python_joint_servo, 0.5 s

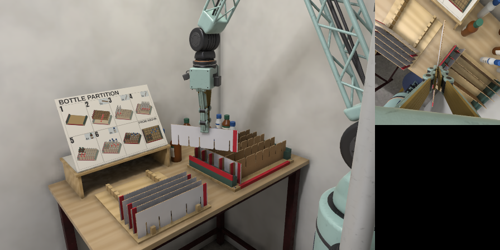R joints -1 23 120 1 37 -29, 642 18 243, 0 1 -100, 50 -87 -1, 1. Torso joints 147. Camera -198 757 620, 75 -58 -31, -62 -78 -4
arm.servo_j([-0.024, 0.393, 2.099, 0.019, 0.646, -0.510])
arm.gripper.move(0.001)
torso.move(0.147)

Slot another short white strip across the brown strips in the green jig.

arm.servo_j([0.120, 0.386, 2.090, -0.002, 0.660, -0.265])
arm.gripper.move(0.000)
